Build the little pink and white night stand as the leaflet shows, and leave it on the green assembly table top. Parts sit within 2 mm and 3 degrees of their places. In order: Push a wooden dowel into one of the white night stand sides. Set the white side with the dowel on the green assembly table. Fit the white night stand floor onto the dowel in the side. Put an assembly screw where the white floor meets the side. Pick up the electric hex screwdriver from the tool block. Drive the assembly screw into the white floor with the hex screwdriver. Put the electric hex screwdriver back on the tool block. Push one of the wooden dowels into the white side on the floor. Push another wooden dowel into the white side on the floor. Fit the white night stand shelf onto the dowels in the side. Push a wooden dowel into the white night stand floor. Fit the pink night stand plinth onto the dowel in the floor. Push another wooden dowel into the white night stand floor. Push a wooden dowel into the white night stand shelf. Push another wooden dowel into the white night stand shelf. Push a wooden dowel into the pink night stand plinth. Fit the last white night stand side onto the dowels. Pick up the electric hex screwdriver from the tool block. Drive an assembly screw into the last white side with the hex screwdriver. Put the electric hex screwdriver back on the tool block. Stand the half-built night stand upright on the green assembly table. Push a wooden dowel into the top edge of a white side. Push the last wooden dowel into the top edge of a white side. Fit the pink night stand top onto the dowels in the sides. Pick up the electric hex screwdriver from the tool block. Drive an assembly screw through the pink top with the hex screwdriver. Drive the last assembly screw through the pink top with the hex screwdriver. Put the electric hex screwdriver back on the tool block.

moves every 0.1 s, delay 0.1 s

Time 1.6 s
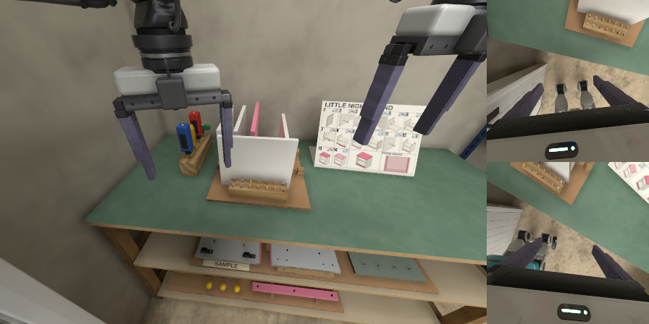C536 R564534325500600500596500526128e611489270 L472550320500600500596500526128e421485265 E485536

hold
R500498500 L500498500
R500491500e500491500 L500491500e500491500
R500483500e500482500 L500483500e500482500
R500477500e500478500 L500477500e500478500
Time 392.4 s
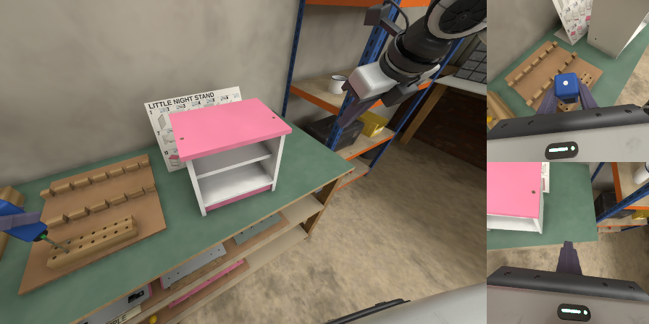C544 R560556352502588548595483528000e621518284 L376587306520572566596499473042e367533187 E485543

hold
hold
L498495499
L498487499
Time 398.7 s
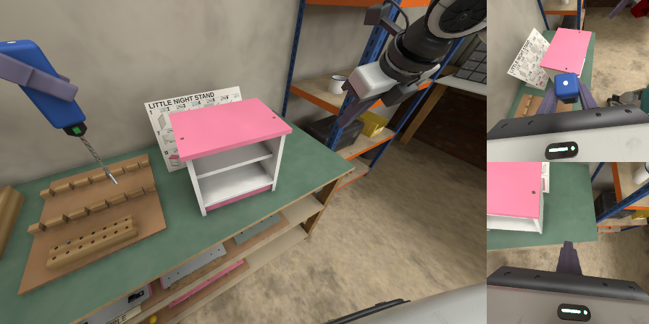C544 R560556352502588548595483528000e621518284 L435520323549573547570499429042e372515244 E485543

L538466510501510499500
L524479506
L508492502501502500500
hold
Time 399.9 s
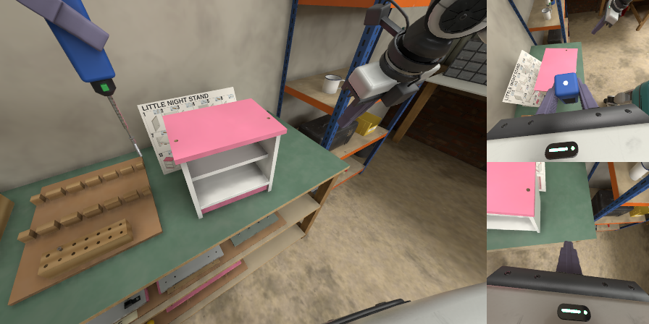C544 R560556352502588548595483528000e622518282 L448508327554573542561500421042e379509256 E485543

L501500501 B518499437
B520499431
L501499500 B521499429
R500500500500501500500 B521498430
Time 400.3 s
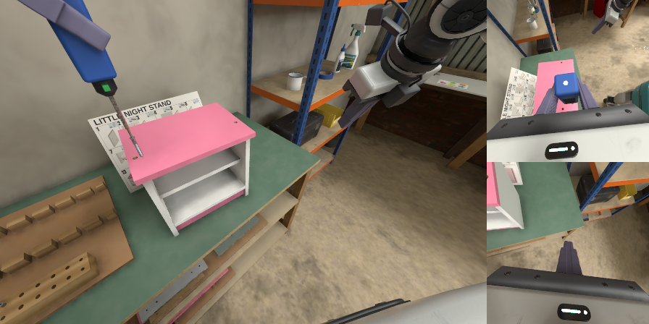C544 R560556352502588548595483528000e622519283 L449509327554573542561500421042e379508253 E485543

B520498433
B518499439
B514499449
B511500461
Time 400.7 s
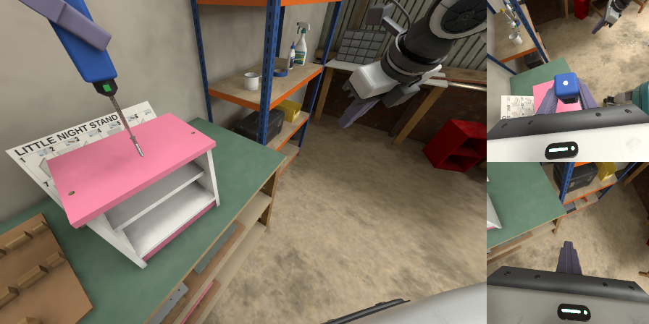C544 R560557352502588548595483527000e622518282 L449509327554573542561500421042e379508255 E485543

L499498498 B507500475
R499499500 B503500489
R498499500500499500500 L498499498
hold
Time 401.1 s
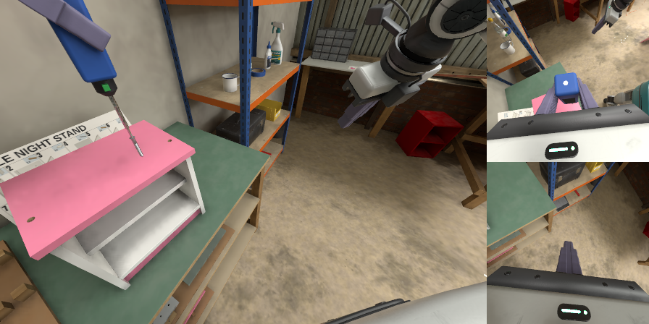C544 R560556352502588548595483527000e621518284 L449509327554573542561500421042e379508252 E485543

hold
hold
L505500523
L509500545
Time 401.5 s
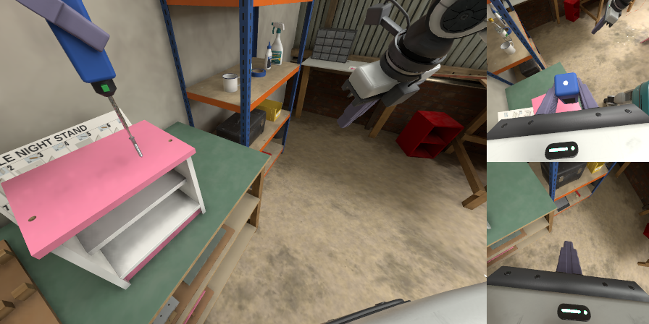C544 R560556352501588548595483528000e621518284 L449508328554573542561500421042e381508255 E485543

L511502555
L510503551
L507509534501500500500
L503514517e505504507
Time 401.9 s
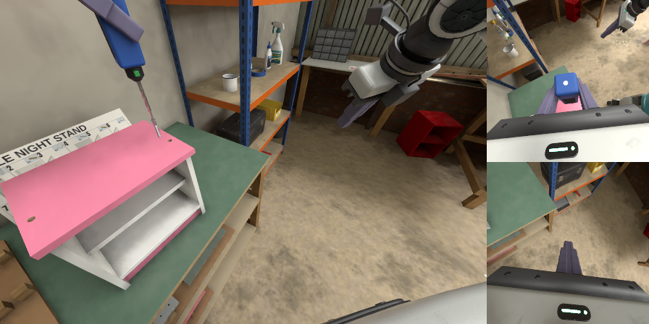C544 R560556352501588548595483528000e621518284 L453510349555573541561499420042e393507267 E485543

L500511507e498503500
L500504502
hold
hold
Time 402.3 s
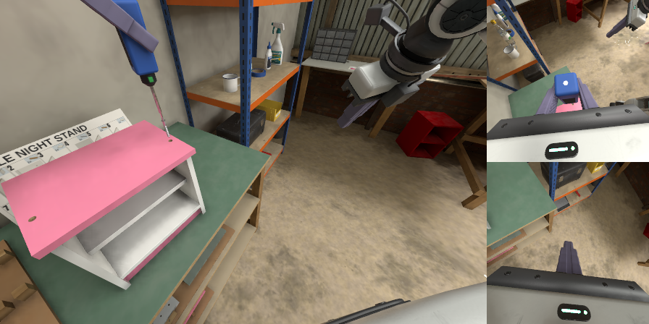C544 R560556352501588548595483528000e621518284 L453514353555573542561500420042e392508268 E485543

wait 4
L500499499
hold
hold
hold
L499503499
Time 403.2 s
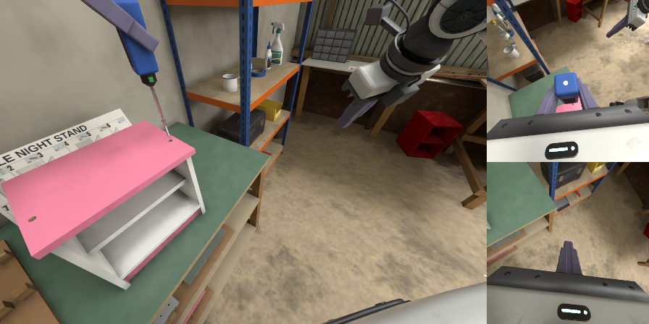C544 R560556352501588548595483528000e621518284 L453514353555573542561500420042e392508268 E485543

L499507500
L499509500
L500509500
L501510499
